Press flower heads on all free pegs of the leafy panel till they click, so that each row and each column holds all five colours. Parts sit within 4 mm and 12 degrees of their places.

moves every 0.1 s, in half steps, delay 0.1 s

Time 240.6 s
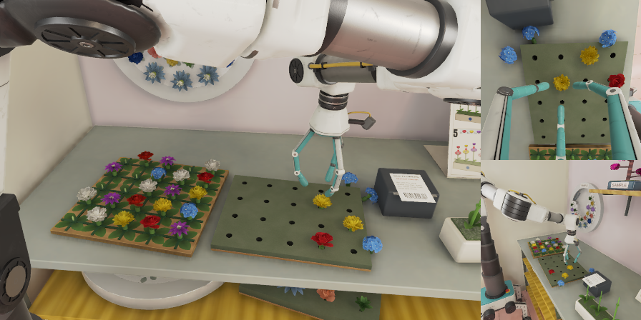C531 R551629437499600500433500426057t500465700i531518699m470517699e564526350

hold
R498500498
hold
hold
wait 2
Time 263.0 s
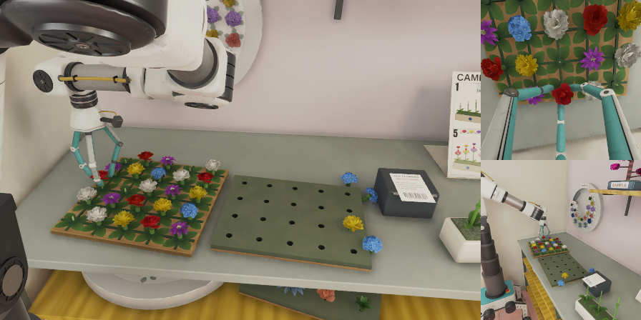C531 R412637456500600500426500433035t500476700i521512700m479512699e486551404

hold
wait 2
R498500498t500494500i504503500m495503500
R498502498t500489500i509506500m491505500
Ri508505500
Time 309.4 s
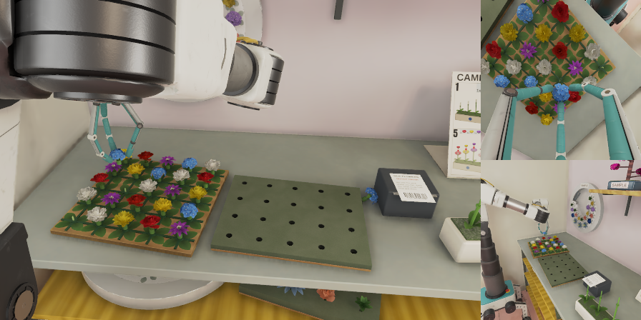C531 R427617452500600500400500494038t500475699i522513699m478512699e505552405

Rm502499500
hold
hold
hold
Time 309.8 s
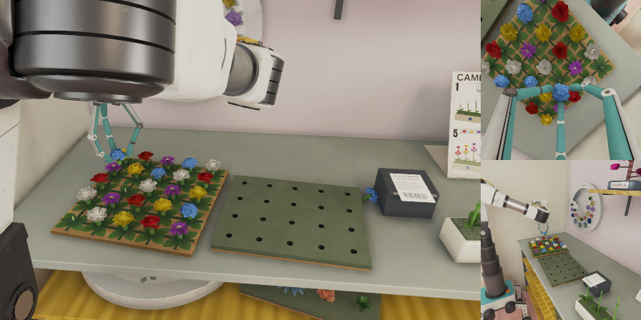C531 R427617452500600500400500494038t500475699i522513699m479512699e505552405

hold
R498498500
hold
R498500500
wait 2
R498498498
R498500498
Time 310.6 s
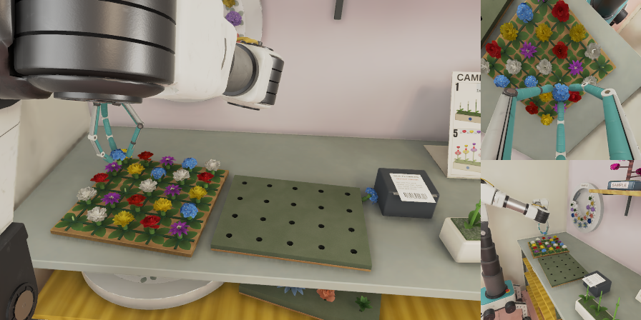C531 R427617452500600500400500494038t500475699i522513699m479512699e505552405

R498516498
R500534498
R500558498i498500499
R500572498
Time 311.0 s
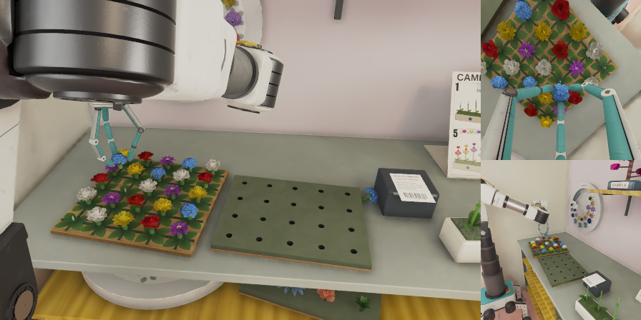C531 R427621452500600499400500494038t500475699i522513699m479512699e505553404

R500572500
R498562498
R498544498i499499500
R498528498502500500500
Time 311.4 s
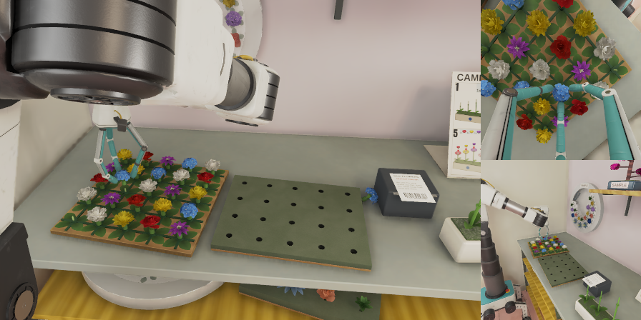C531 R427634452500600499400500494037t500475699i522513699m478512699e504558402

hold
hold
hold
hold
hold
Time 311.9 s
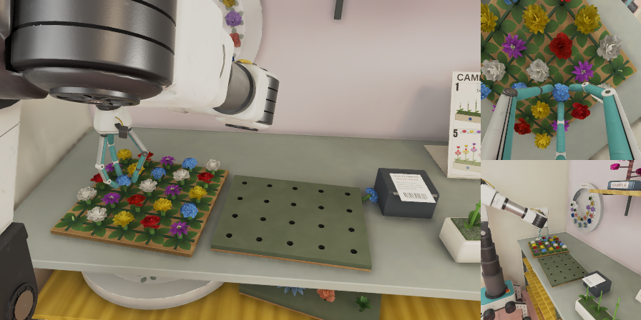C531 R427636452500600500400500494038t500475699i522513699m479512699e504560401

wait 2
R498504498i499500500m501499500
R498508498t500501500i499500500m500500501
R498508498t500499500i501500500m499501500
Rt500498500i502501500m499501500
Rt500497500m498501499
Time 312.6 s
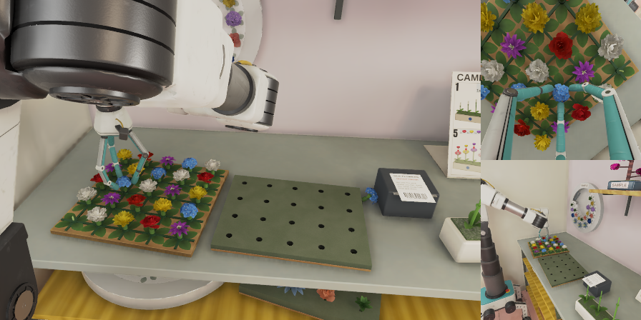C531 R428638452500600500400500494038t500475699i522513699m478513700e503560400

Rm498501500
Rm498501500
R498496500t500499500
R498488500i501500500
R498476500t500502500i498499500m503499500
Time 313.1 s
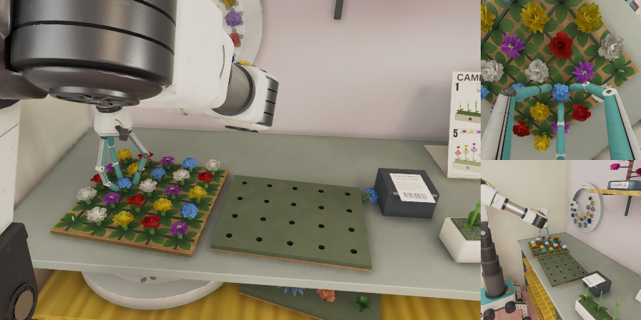C531 R427638452500600500400500494044t500472699i524514699m475514700e503561400

R498470498t500508500i493496500m508496500
R498470498t500511500i490494500m511494500
R498478498t500511500i490494500m510494500
Rt500503499i496498499m504497498
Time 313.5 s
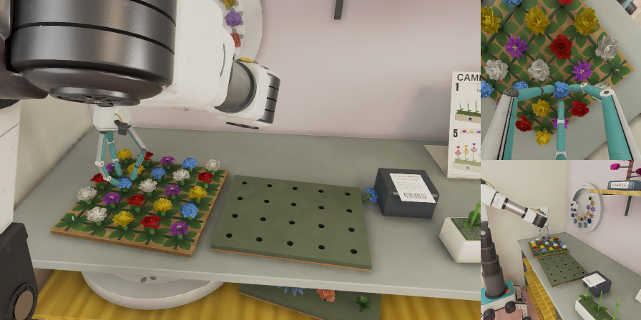C531 R428634452500600500400500494029t500479699i518511699m482510700e504559401

R498496498t500514496i483490494m518490493
R498500500t500503500i497498500m502499500
R498504500t500508498i490494497m510494497
R498506498t500496502i505503503m494504503
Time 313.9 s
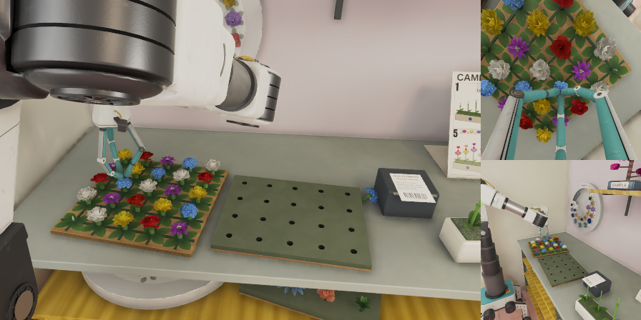C531 R428632452500600500400500494001t500491697i506503697m495503696e504559401

R498510498t500497502
R498510498
R498512498m498501501
R498516498i503503502
